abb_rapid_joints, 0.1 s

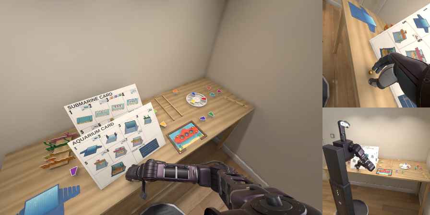R joints 24 23 -75 105 21 -53 15, 313 83 38, -2 1 -100, 46 89 0, 21, tips 12 22 104, 20 57 105, 5 56 105, -8 34 55, -18 33 50. Torso joints 801. Base. Camera 129 -18 724, 68 -14 -71, -21 -98 0
MoveAbsJ [24.0,22.7,-75.5,104.7,20.9,-52.9,14.9], vmax, fine, tool0;
g_MoveTo 21.4;
Set_thumb [12.4,22.4,104.4];
Set_index [19.8,56.5,105.3];
Set_middle [5.1,56.4,105.2];
Set_ring [-8.1,34.1,55.3];
Set_little [-18.0,32.8,50.0];
Set_torso [801.2];
Set_base [0.0,0.0,0.0];

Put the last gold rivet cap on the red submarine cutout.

MoveAbsJ [24.3,21.4,-75.6,102.7,21.0,-52.3,14.6], vmax, fine, tool0;
g_MoveTo 21.5;
Set_thumb [12.8,22.0,104.5];
Set_index [19.8,56.7,105.4];
Set_ring [-8.2,34.2,54.9];
Set_little [-17.8,32.8,49.6];
Set_base [0.0,0.1,0.0];
